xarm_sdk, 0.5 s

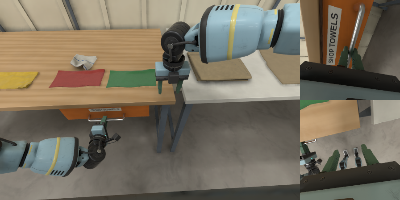R 554 -98 932, 1 -1 -100, 0 -100 1, 60. L 563 208 719, 97 0 -26, -26 0 -97, 12. Base. Head -3 50. Camera 184 -4 1325, 63 -3 -77, -5 -100 0
right.set_servo_cartesian([553.6, -97.5, 931.6, 179.6, -0.4, 0.2])
right.set_gripper_position(465)
left.set_servo_cartesian([562.9, 207.5, 719.1, -104.8, 0.3, -89.9])
left.set_gripper_position(90)
base.move(0.0, 0.0, 0.0)
head.move(-2.9, 50.5)

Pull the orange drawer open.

right.set_servo_cartesian([552.7, -97.5, 932.0, 179.6, -0.4, 0.2])
left.set_servo_cartesian([524.4, 207.5, 719.1, -104.8, 0.6, -90.1])
left.set_gripper_position(0)
base.move(-0.2, 0.0, 0.0)
